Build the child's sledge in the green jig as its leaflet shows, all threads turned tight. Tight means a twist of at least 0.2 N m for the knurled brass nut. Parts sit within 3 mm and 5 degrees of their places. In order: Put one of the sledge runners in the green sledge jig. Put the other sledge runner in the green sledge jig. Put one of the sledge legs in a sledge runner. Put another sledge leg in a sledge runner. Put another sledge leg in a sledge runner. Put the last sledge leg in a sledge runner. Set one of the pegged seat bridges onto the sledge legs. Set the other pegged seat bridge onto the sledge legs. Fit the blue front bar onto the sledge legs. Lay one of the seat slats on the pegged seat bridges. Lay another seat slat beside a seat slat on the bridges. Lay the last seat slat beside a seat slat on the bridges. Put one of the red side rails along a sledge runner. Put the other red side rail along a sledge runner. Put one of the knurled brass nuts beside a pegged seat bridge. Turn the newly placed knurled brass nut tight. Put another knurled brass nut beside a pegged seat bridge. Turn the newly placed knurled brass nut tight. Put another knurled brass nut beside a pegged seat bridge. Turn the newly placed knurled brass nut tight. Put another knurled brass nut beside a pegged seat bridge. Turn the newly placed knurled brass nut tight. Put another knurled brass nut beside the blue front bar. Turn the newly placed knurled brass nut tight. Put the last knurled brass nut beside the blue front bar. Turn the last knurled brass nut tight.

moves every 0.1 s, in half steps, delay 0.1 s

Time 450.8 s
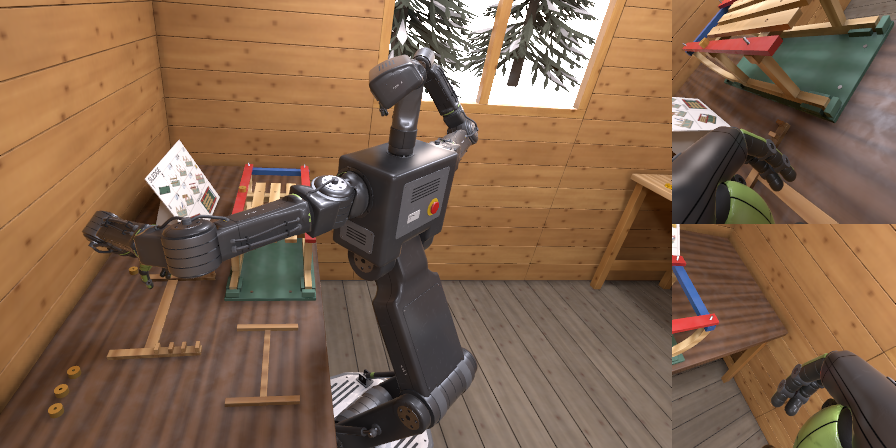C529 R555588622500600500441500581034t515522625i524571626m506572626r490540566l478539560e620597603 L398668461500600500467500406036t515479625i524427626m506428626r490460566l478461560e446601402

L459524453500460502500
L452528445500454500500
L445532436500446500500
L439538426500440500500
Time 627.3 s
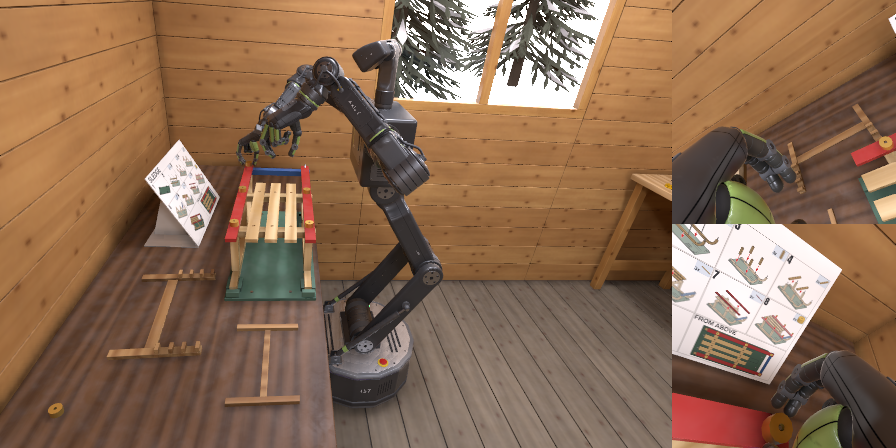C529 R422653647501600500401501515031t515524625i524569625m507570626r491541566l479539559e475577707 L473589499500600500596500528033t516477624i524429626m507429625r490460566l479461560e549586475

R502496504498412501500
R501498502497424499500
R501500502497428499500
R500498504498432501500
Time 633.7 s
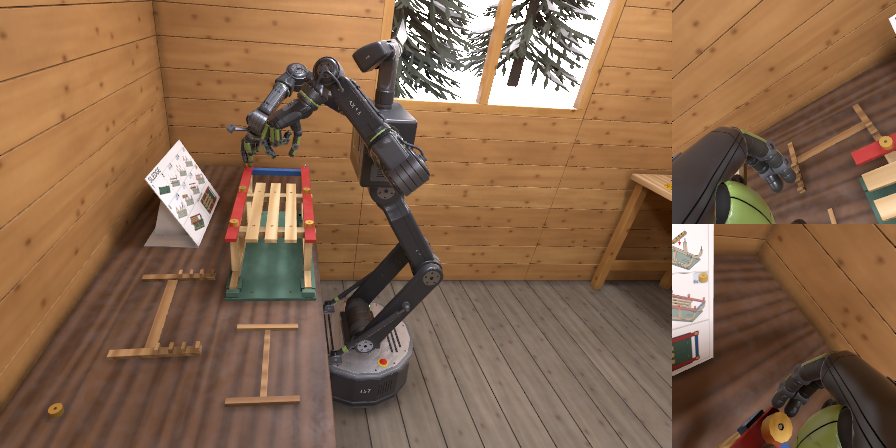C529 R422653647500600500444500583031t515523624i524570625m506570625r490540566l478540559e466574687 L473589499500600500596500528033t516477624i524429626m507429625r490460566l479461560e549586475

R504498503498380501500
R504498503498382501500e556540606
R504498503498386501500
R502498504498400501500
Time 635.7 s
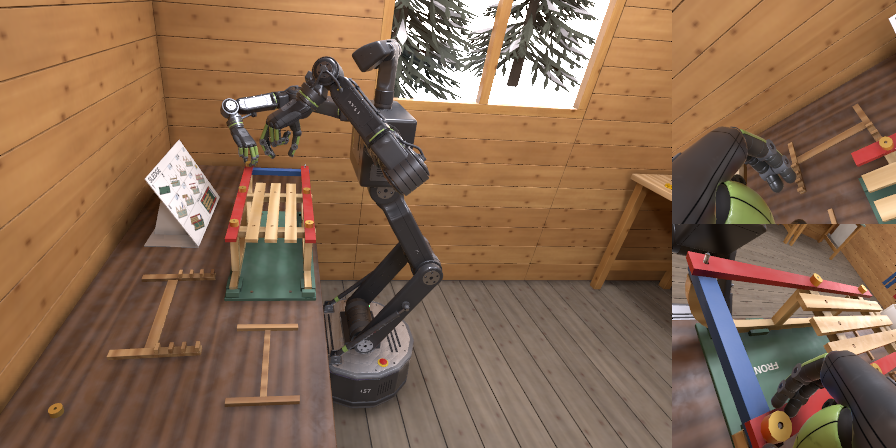C529 R422653648500600499578499437031t515523624i524570625m506570625r490540566l479539560e466598699 L473589499500600500596500528033t516477624i524429626m507429625r490460566l479461560e549586475

R501498502503380501500e468496404
R502498504503406501500t500505500i500496500m500496500
R500496504503452501500t500505500i500501500m500496500
Rt499500500m500496500
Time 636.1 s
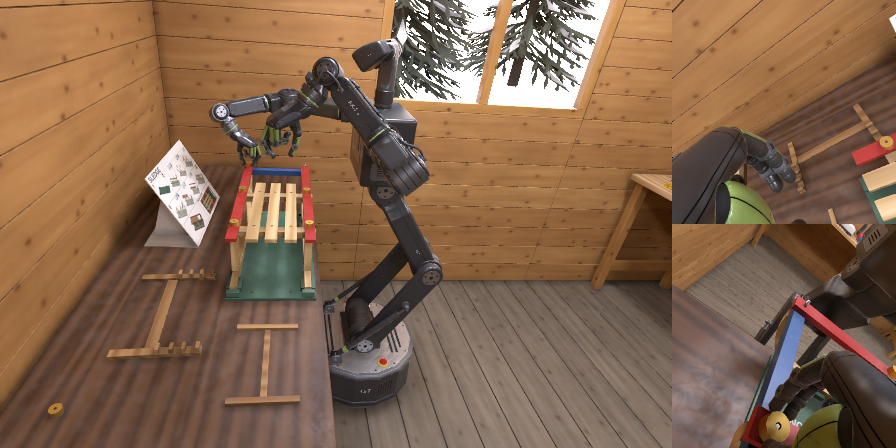C529 R422653647501600499600499506023t515527625i524564625m506566625r490540566l479539560e460597681 L473589499500600500596500528033t516477624i524429626m507429625r490460566l479461560e549586475

Rt500501499i499499500m500501500
Rt500506498i499496499m500499499r500500499l500500499
Rt501510498i499495499m500497499r500500497l500500497
Rt501508499
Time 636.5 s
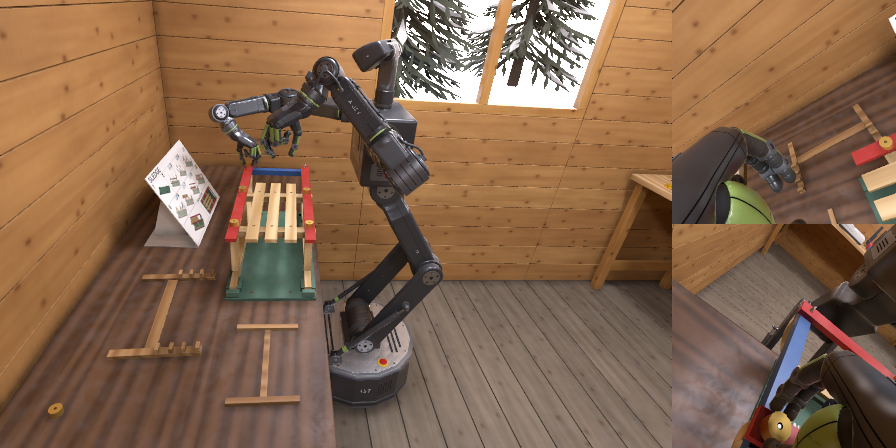C529 R422653648501600500600500509021t515529624i524565625m506565625r490540566l479539559e459597680 L473589499500600500596500528033t516477624i524429626m507429625r490460566l479461560e549586475

R502498504m500496499r500500497
Rt501507498i499495499m500496498r500500497l501501498
Rt501508498l501501498
Rr500500497l501501498
Rr500500497l500500498
R502500504500508500500t501509497i500494498l500500498
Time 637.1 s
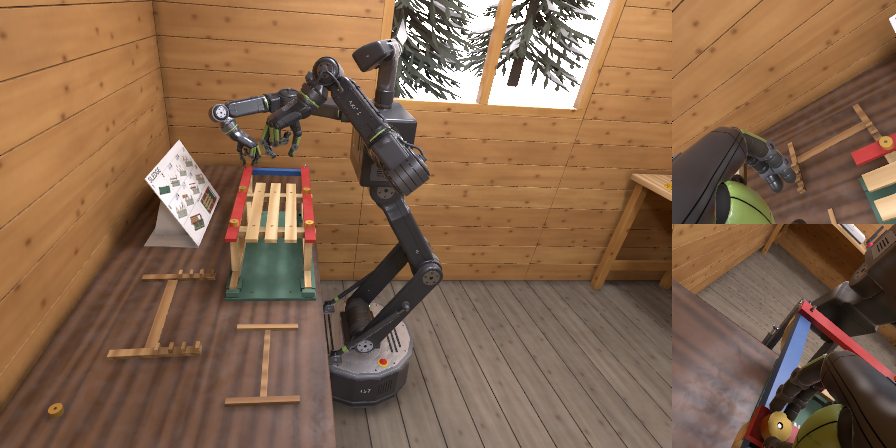C529 R422653648500600500600500509020t515530624i523564626m506565625r491540561l479540555e459597680 L473589499500600500596500528033t516477624i524429626m507429625r490460566l479461560e549586475

R502500504501546502500r499501497l500500498e503500519
R503500505501586502500t501510497i499494498m500495498l500501498
R503498505500606500500t502511497
R504498503498612501500t503511497m499494498r500501499l500501499e533502589
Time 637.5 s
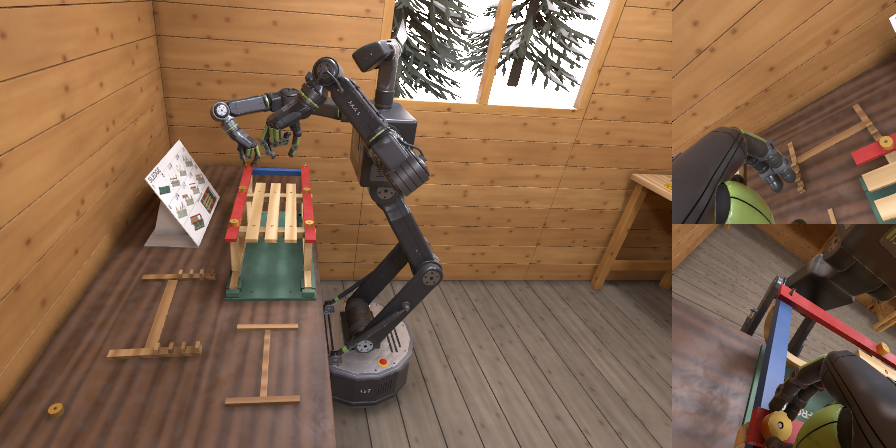C529 R422653648500600501597501477019t514530624i524564625m506565625r490540557l479540552e461597685 L473589499500600500596500528033t516477624i524429626m507429625r490460566l479461560e549586475

R504498503498612501500r500502499
R504498503498612501500i499493498
R503498501498612501500e563492594
R503498501498610501500
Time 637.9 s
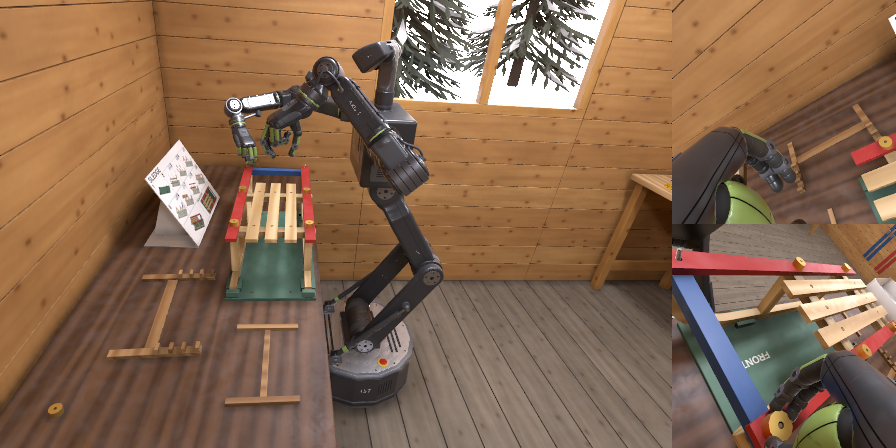C529 R422653648500600501550501413019t514530624i524564625m506565625r490542556l478541551e470598705 L473589499500600500596500528033t516477624i524429626m507429625r490460566l479461560e549587475

R501498502498602501500e560478566
R501498502498594501500e550468548
R503496501501586502500
R502496499501574502500e528460519
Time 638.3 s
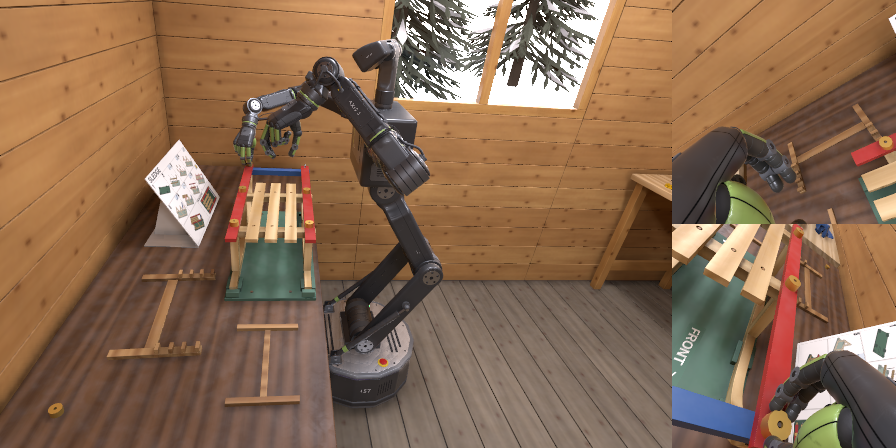C529 R422653648501600501477501403019t515530624i524564625m506564625r490542556l478541551e482593719 L473589499500600500596500528033t516477624i524429626m507429625r490460566l479461560e549586475

R500498500498566501500
R502498499498564501500
R503498501500564500500e505484502
R502498499500564500500e498506501
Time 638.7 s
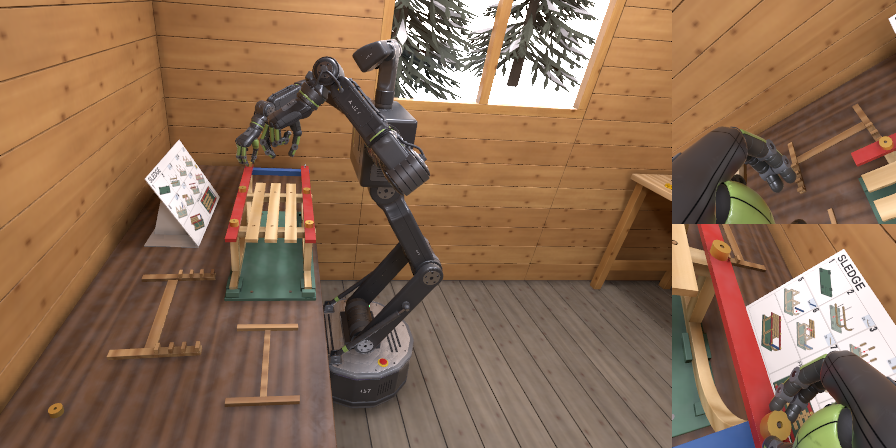C529 R422653648500600500432500427019t515530624i524564625m505563624r490542556l478541551e486585721 L473589499500600500596500528033t516477624i524429626m507429625r490460566l479461560e549586475

R502498499500564500500e489528497
R500496500501550502500
hold
R500496500500506500500
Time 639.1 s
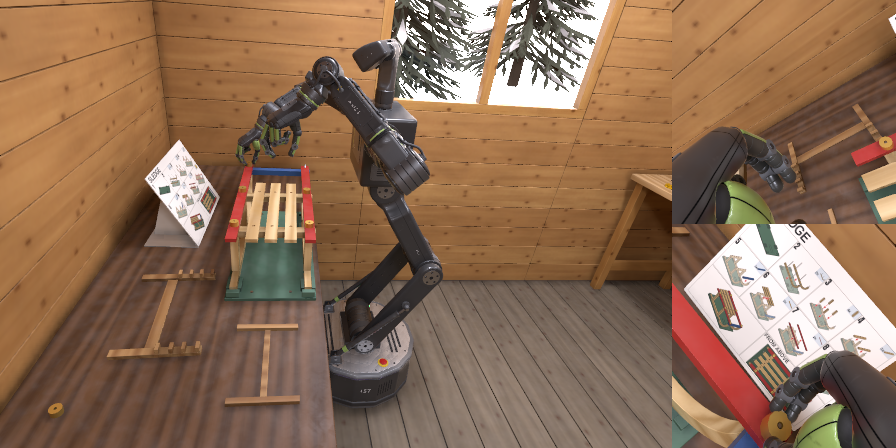C529 R422653648500600500408500462019t514530624i524564625m505563624r490542556l478541551e485588721 L473589499500600500596500528033t516477624i524429626m507429625r490460566l479461560e549586475

Rm501497499
hold
R501498502500526500500t503519494i498490497m500493497e490520494
R501498502500568500500t503522493i498488497m500492497
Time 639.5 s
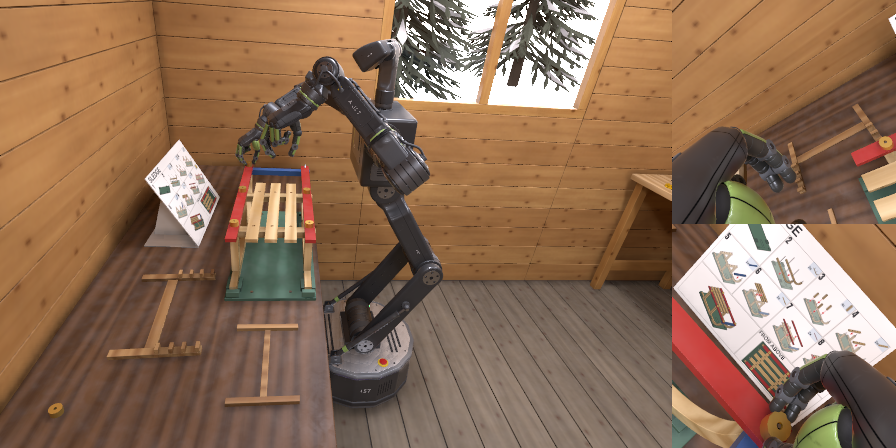C529 R422653647500600500407500464019t515529624i524563625m506563625r490542556l478541551e484588721 L473589499500600500596500528033t516477624i524429626m507429625r490460566l479461560e549586475

R501498502501570502500t504523492i498488496m499491496
R501496502501536502500
R501496502t505523492
hold
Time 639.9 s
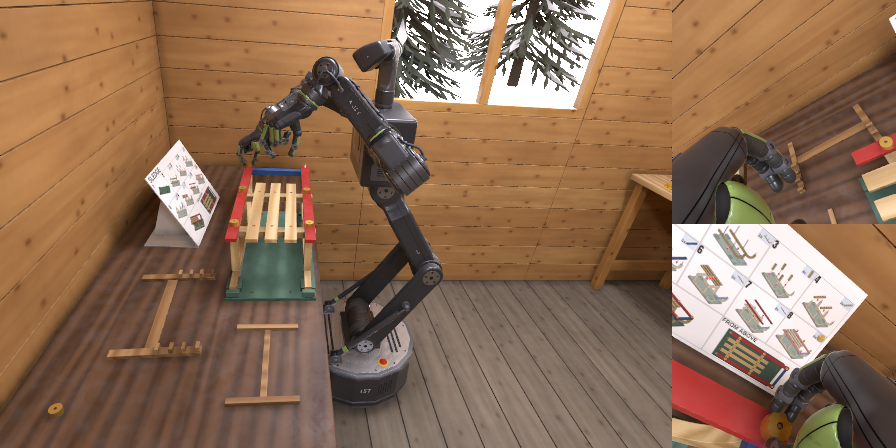C529 R422653647500600500400500502018t513530624i524563625m506563624r490542556l478541551e480591716 L473589499500600500596500528033t516477624i524429626m507429625r490460566l479461560e549586475

hold
R501498502500528500500
R501498502500568500500
R501498502501568502500
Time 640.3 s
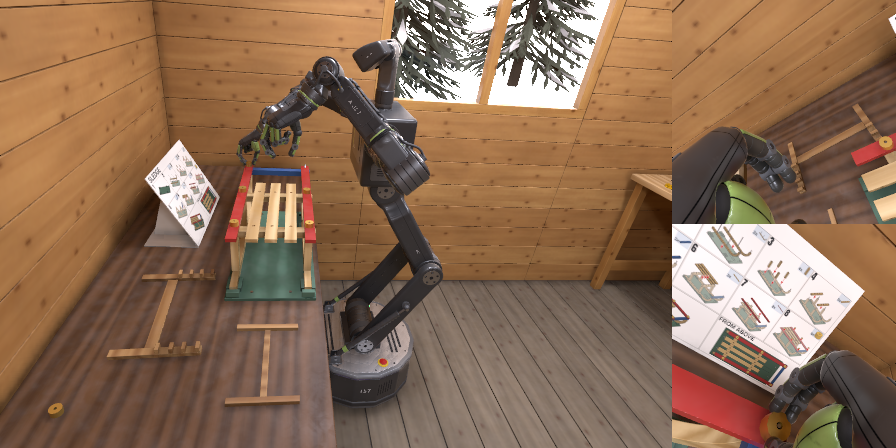C529 R422653647500600500400500509018t514530624i524563625m505563624r490542556l478541551e478591715 L473589499500600500596500528033t516477624i524429626m507429625r490460566l479461560e549586475

R501498502503536501500e478492471
hold
Rt509523492
hold
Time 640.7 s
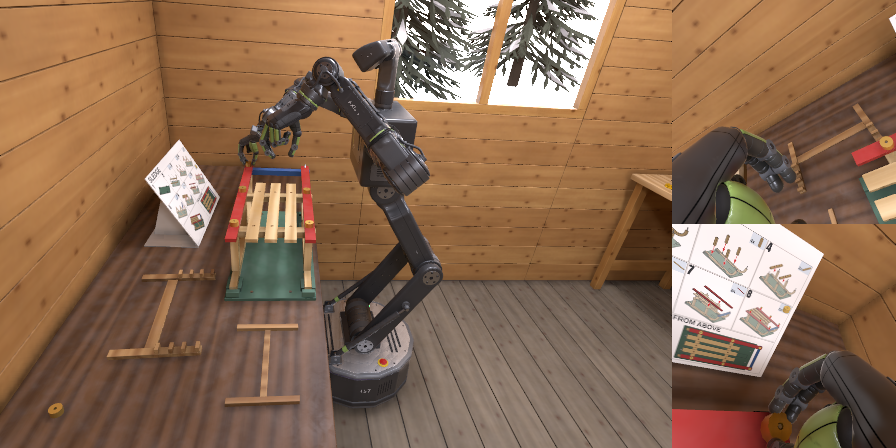C529 R422653647500600500408500539018t511530624i524562625m505563624r490542556l478541551e473590708 L473589499500600500596500528033t516477624i524429626m507429625r490460566l479461560e549586475

R500498504500526500500
R499498503500568500500
R499498503500570500500
R499498503500538500500
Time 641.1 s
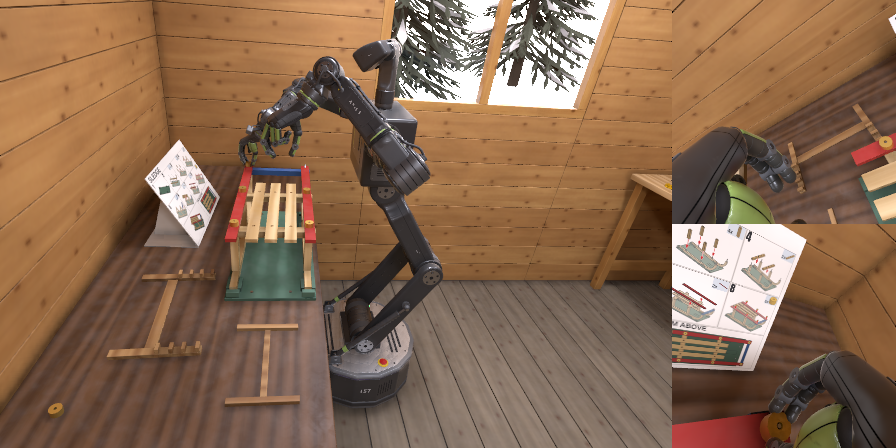C529 R422653647500600500419500558018t512530624i524562625m506563624r490542556l478541551e470590704 L473589499500600500596500528033t516477624i524429626m507429625r490460566l479461560e549586475

Rt511524492m500490497
hold
hold
R501498506502518499500e493496486
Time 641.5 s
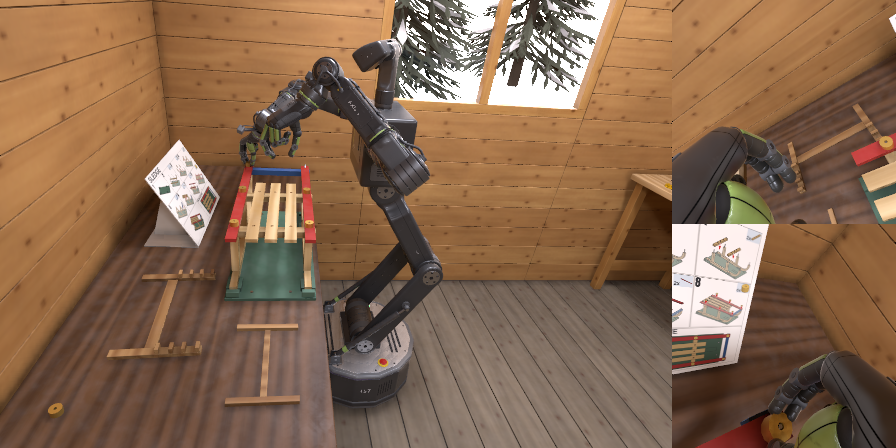C529 R422653647500600500429500571018t511530624i524561624m506564625r490542556l478541551e468591700 L473589499500600500596500528033t516477624i524429626m507429625r490460566l479461560e549586475

R500498504502546499500t513524492
R500498504500546500500
R503500505500524500500
Rt508524491m499488495
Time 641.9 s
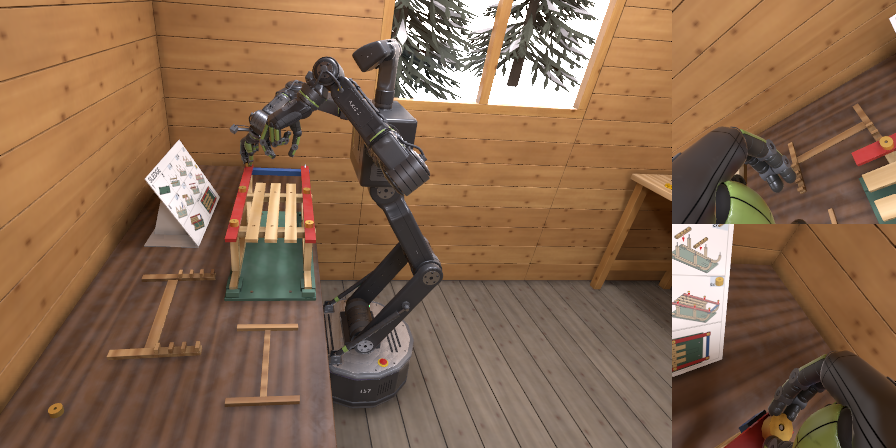C529 R421653647500600500447500585017t515530624i524560624m506565625r490542556l478541551e465592695 L473589499500600500596500528033t516477624i524429626m507429625r490460566l479461560e549586475

hold
hold
R503500505499514498500e496488488
R503500505499532498500e490472469
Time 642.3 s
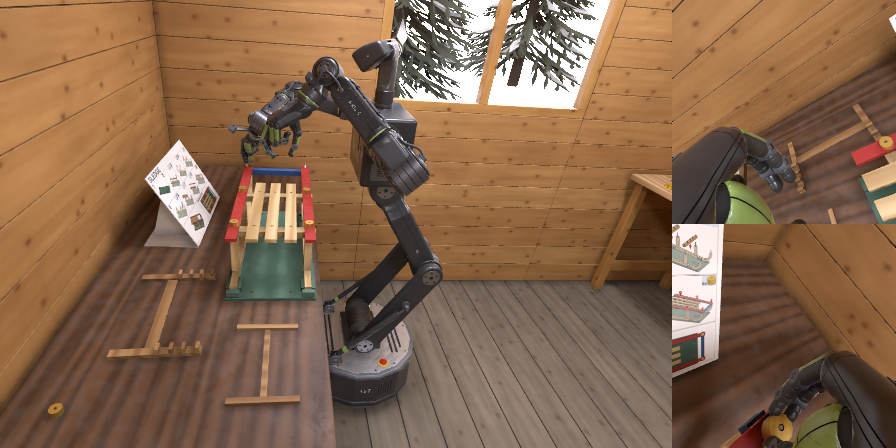C529 R421653647499600500449500586017t515530624i524560624m505564625r490542556l478541551e465592695 L473589499500600500596500528033t516477624i524429626m507429625r490460566l479461560e549586475

R503500505502532499500
R505500504502518499500
Re499494494
hold
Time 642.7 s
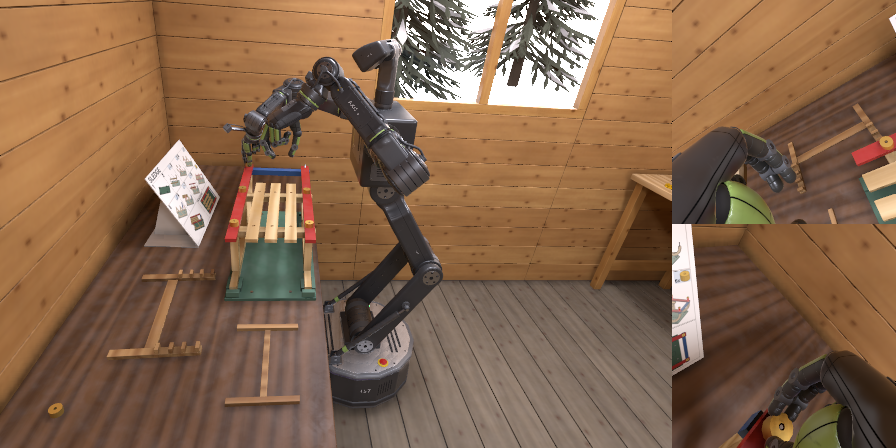C529 R421653647500600500464500593016t513531624i524560624m505565625r490542556l478541551e463588690 L473589499500600500596500528033t516477624i524429626m507429625r490460566l479461560e549586475

hold
Rt510522492
Rt505511497i499496499m500494498
Rt500499500i500501500m500501500
Rt500498500i500502500m500502500
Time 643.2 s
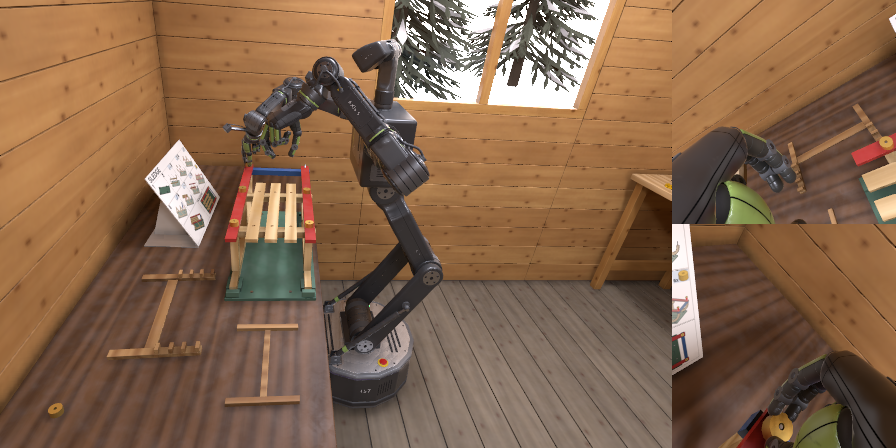C529 R421653647500600500465500594017t513530624i525560624m505565625r490542556l478541551e463587690 L473589499500600500596500528033t516477624i524429626m507429625r490460566l479461560e549586475

R503500505t500496500i500504500m500504500
Rt501494500i500507500m500507500r500499502l500499501
Rt502494500i499509501m501504500r500499504l501497503
Rt502496500i499506501r500497505l500498505
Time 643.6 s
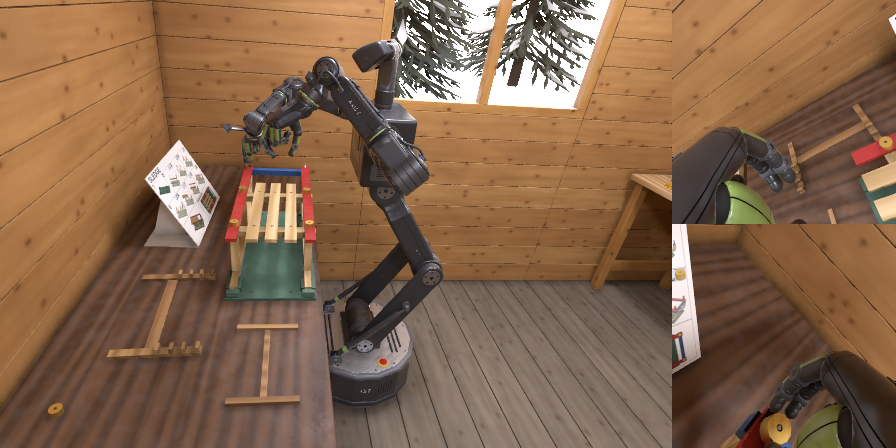C529 R422653648500600500465500594029t513524624i525566624m505570625r490542557l478541552e464587690 L473589499500600500596500528033t516477624i524429626m507429625r490460566l479461560e549586475

Rt501499500r500499506
Rl500500502
Rr500501503l501500502
Rr500500502
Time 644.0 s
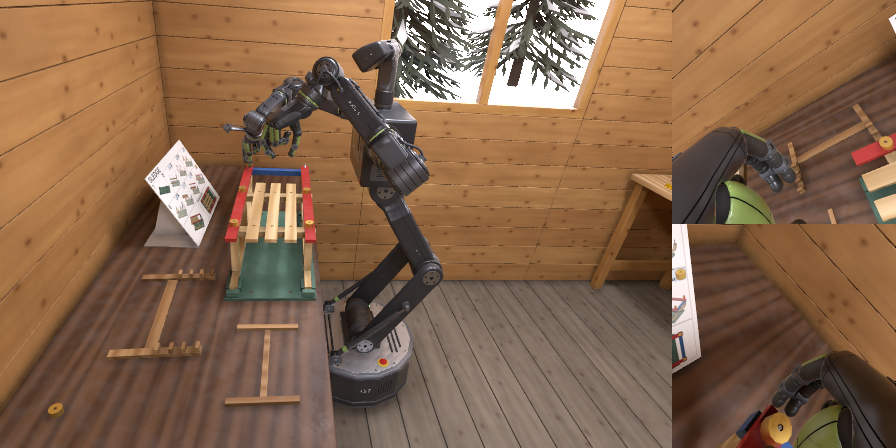C529 R422654648500600500465500594033t515522624i524571625m506571625r490540564l478539557e463587690 L473589499500600500596500528033t516477624i524429626m507429625r490460566l479461560e549586475

Rr500500502
Rl500500502
R501488502
R501474502e504468495
R502460504e507458496
R504452503e509462500
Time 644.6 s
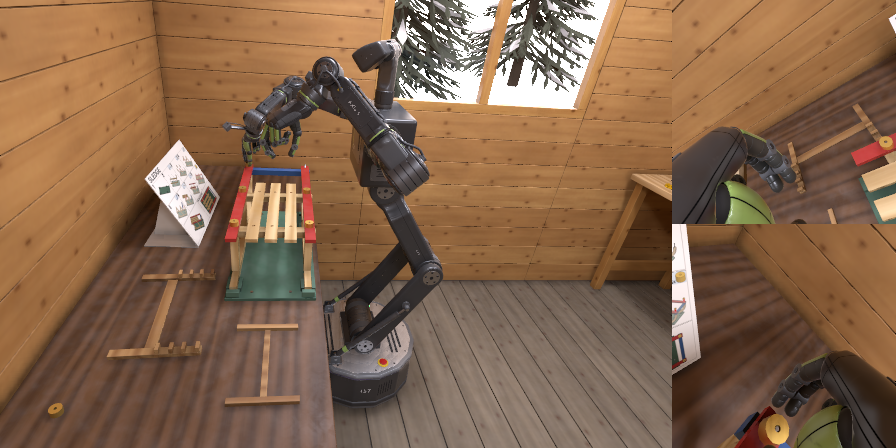C529 R421651647500600500465500594033t515522624i524571625m506571625r490540566l479539559e464585690 L473589499500600500596500528033t516477624i524429626m507429625r490460566l479461560e549586475

R504448503e512456496
R501442502e512454493
R501446502e512462496
R501458502e510470497
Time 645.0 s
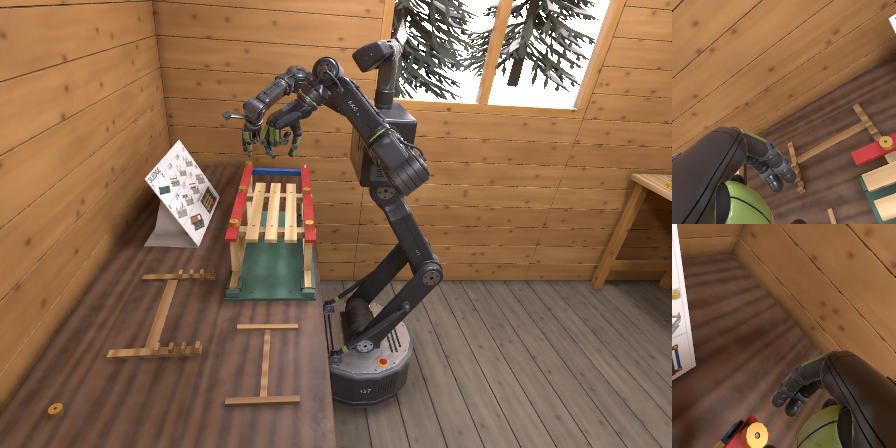C529 R422640647500600500465500594033t515522624i524571625m506571625r490540566l479539559e466575689 L473589499500600500596500528033t516477624i524429626m507429625r490460566l479461560e549586475

R502474504e507478496
Re504490498
hold
hold
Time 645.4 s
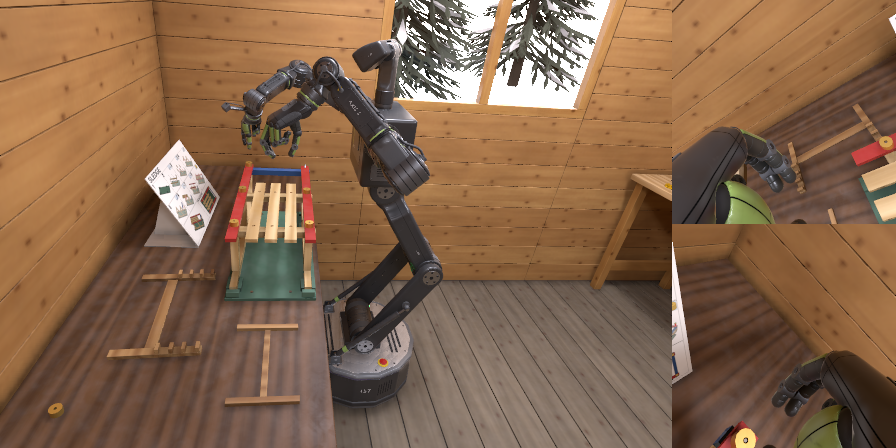C529 R422635648500600500465500594033t515522624i524571625m506571625r490540566l479539559e468571689 L473589499500600500596500528033t516477624i524429626m507429625r490460566l479461560e549586475

hold
B501501502
B504504508
B508508516
B512513524
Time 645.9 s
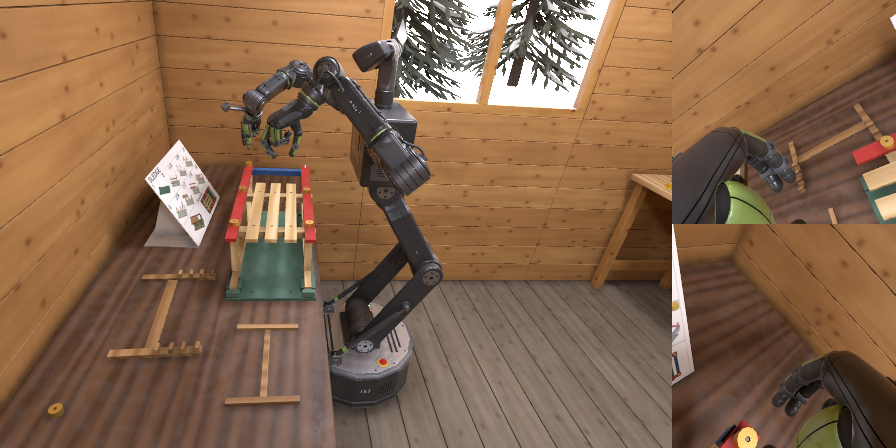C529 R421635646500600500464500593033t515522624i524571625m506571625r490540566l479539559e466571687 L474589498500600500596500529033t516477624i524429626m507429625r490460566l479461560e550586474

B516517532
B519521540
B522525547
B525528554
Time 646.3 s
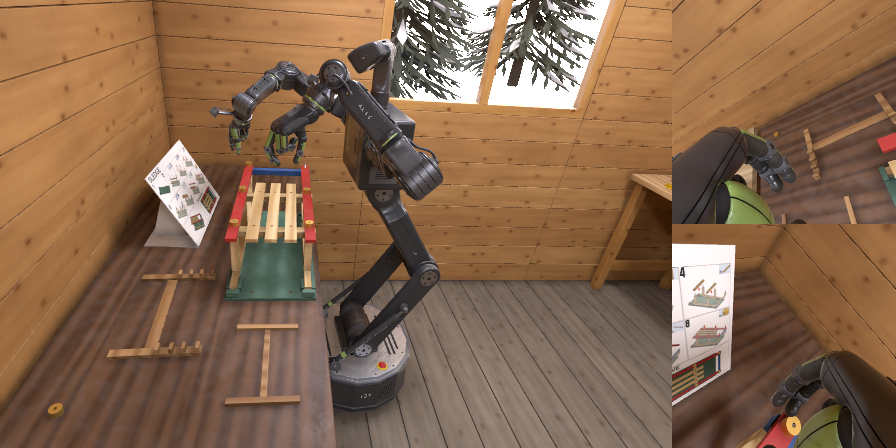C529 R412635626500600500456500590033t515522624i524571625m506571625r490540566l479539559e454571671 L478589484500600500593500537033t516477624i524429626m507429625r490460566l479461560e556586467

R504496499 B528531560
B531535565
B533538570
B534540575
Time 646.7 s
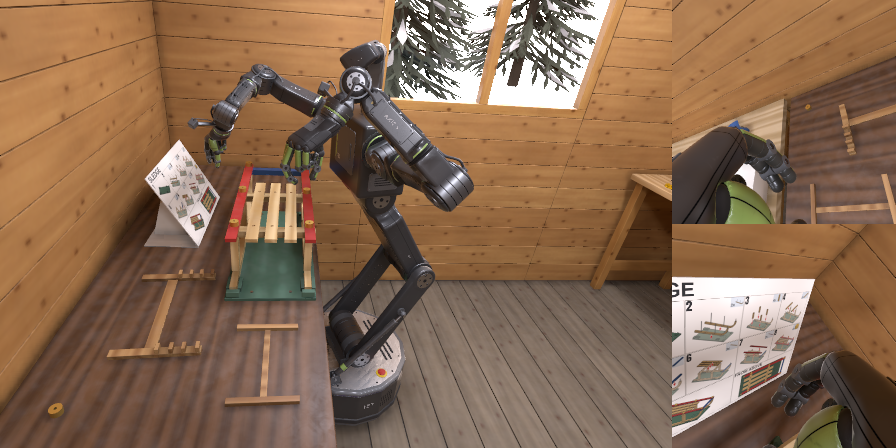C529 R402635587500600500441500581033t515522624i524571625m506571625r490540566l479539559e435571638 L492589458500600500585500553033t516477624i524429626m507429625r490460566l479461560e571586455

B535542578
B537544581
B538545583
B539545584
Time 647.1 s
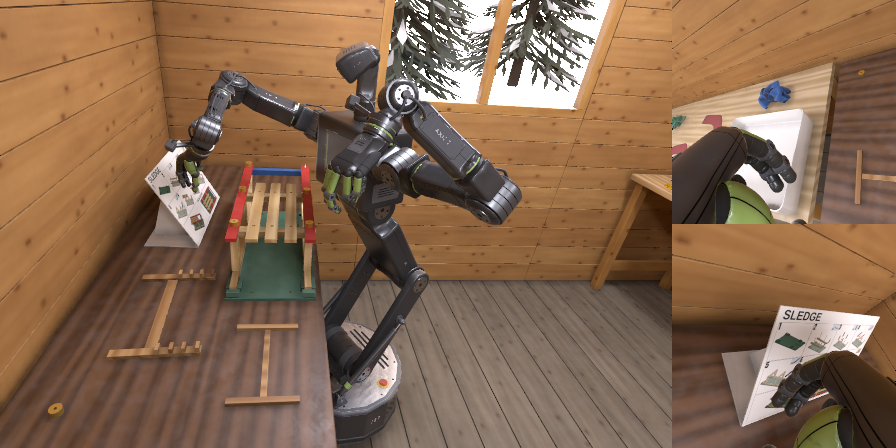C529 R398635533500600500424500565033t515522624i524571625m506571625r490540566l479539559e419571591 L516589428500600500571500571033t516477624i524429626m507429625r490460566l479461560e594586444

B539545584
B538545584
B538545583
B537544581
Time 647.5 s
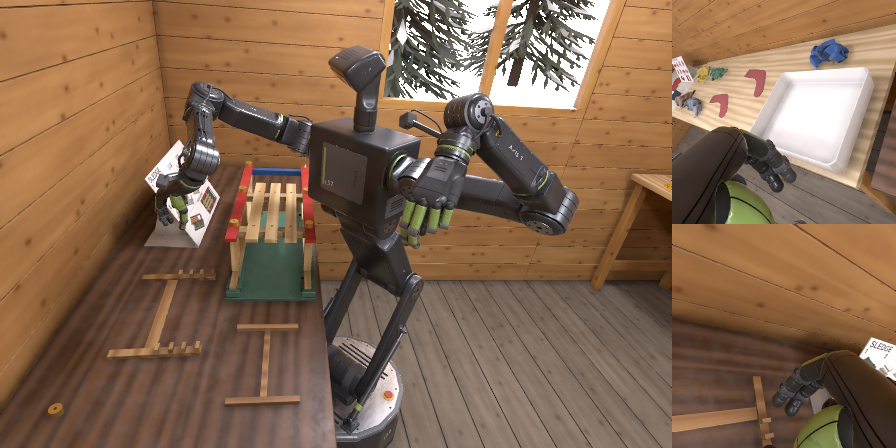C529 R409635475500600501410500544033t515522624i524571625m506571625r490540566l479539559e414571536 L548589402500600500551500586033t516477624i524429626m507429625r490460566l479461560e621586437

B536542578
B535540575
B533538571
B530535566
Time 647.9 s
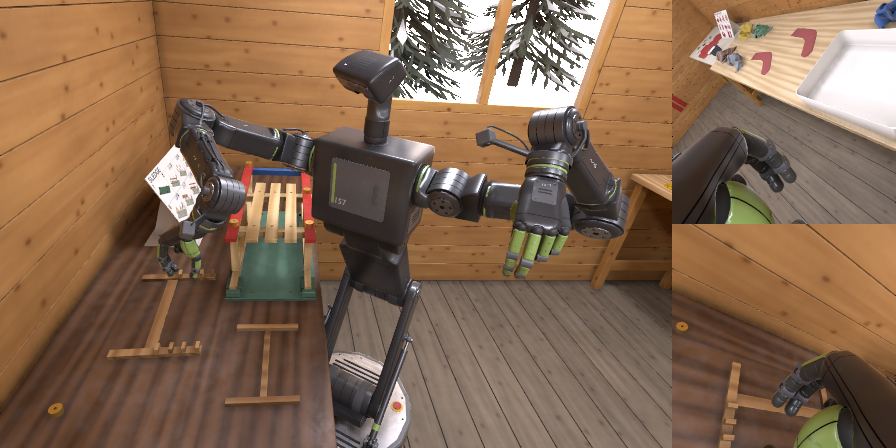C529 R432635424500600501402500522033t515522624i524571625m506571625r490540566l479539559e422571486 L584589387500600500529500596033t516477624i524429626m507429625r490460566l479461560e646587438

B528532560
B525529554
B522525547
B519521540
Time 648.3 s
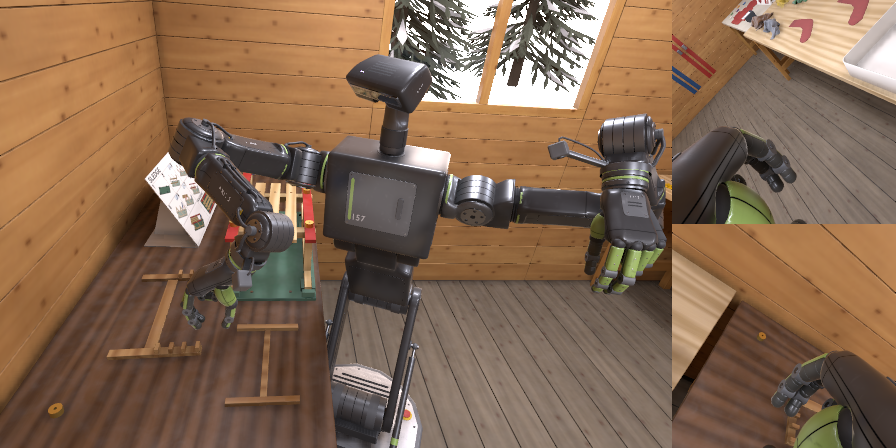C529 R457635390500600501400500504033t515522624i524571625m506571625r490540566l479539559e437571449 L614589381500600500511500599033t516477624i524429626m507429625r490460566l479461560e666586442

B516517533
R496498504499500499500 B512512525
B508508516
R496498504 B504504508
